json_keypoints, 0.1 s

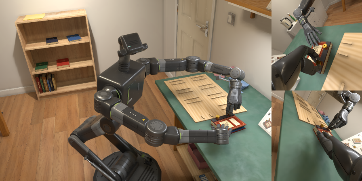R 613 14 -6, -1 23 -97, -10 97 23, 30, tips 55 104 74, 27 143 96, 5 153 102, -18 145 97, -40 123 85. L 621 221 62, 0 0 -100, -14 99 0, 13, tips 15 -32 124, 23 -61 124, 6 -61 124, -11 -43 56, -22 -42 51. Base. Camera 758 -1066 955, -44 74 -51, 88 48 -6
{"right": {"points": [614.7, -14.3, 110.3, 615.3, -10.4, -12.1, 610.6, 37.6, -0.6], "thumb": [55.0, 103.8, 74.4], "index": [26.5, 143.4, 96.4], "middle": [4.5, 153.4, 101.9], "ring": [-17.6, 145.0, 97.4], "little": [-39.9, 122.8, 85.1]}, "left": {"points": [621.4, 221.4, 182.2, 618.7, 237.5, 62.1, 623.4, 204.3, 62.2], "thumb": [14.9, -32.1, 123.8], "index": [23.4, -60.8, 124.2], "middle": [5.7, -60.5, 124.2], "ring": [-10.5, -42.6, 56.0], "little": [-22.0, -42.1, 50.8]}, "base": [0.0, 0.0, 0.000]}

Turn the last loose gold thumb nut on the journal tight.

{"right": {"points": [614.2, -9.7, 100.8, 613.5, -5.8, -20.4, 610.2, 27.8, -14.5], "thumb": [55.9, 104.2, 74.6], "index": [26.4, 143.3, 96.4], "middle": [4.5, 131.5, 120.3], "ring": [-17.6, 144.9, 97.3]}, "left": {"points": [622.3, 220.6, 181.8, 619.9, 237.5, 61.7, 624.8, 202.4, 61.9], "thumb": [16.1, -32.1, 123.6], "index": [23.7, -62.1, 124.4], "middle": [5.8, -61.3, 124.4], "ring": [-10.7, -42.8, 55.7], "little": [-21.6, -42.1, 50.8]}, "base": [0.0, -0.1, 0.000]}
